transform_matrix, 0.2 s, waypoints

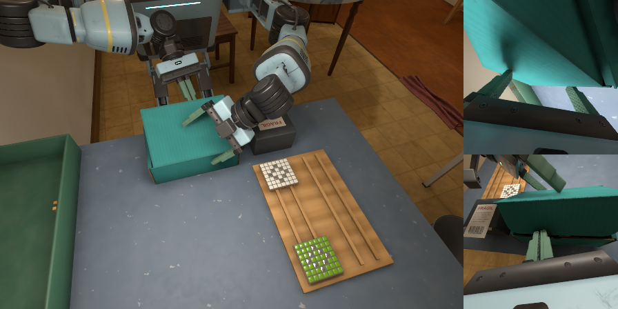R 510 -11 911, 73 20 -65, 27 -96 0, 2. L 647 -12 904, -16 -72 -67, 66 43 -62, 109. Base. Camera 1056 -58 1404, -57 17 -81, 26 96 2
right matrix: 0.626 0.266 0.733 0.510 0.171 -0.964 0.203 -0.011 0.761 -0.002 -0.649 0.911; gripper: 0.002
left matrix: -0.736 0.657 -0.165 0.647 0.545 0.429 -0.721 -0.012 -0.403 -0.620 -0.673 0.904; gripper: 0.109
base: 0.000 0.000 0.000

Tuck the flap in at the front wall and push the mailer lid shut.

right matrix: 0.617 0.272 0.738 0.524 0.171 -0.962 0.211 -0.011 0.768 -0.003 -0.641 0.910; gripper: 0.006
left matrix: -0.707 0.685 -0.175 0.643 0.575 0.413 -0.707 -0.012 -0.412 -0.600 -0.686 0.903; gripper: 0.108
